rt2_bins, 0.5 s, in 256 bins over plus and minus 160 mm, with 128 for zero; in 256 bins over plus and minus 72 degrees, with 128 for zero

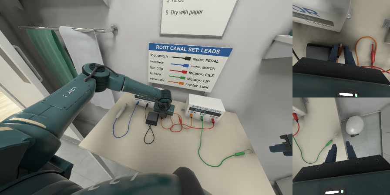R 428 -398 966, 31 0 -95, 1 -100 0, 30. L 545 63 865, 31 0 -95, 0 -100 0, 21. Base. Camera 110 28 1353, 74 26 -63, 33 -94 0

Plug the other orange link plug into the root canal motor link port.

0 128 128 128 128 128 128 186 121 128 127 128 128 128 207 128 128 128
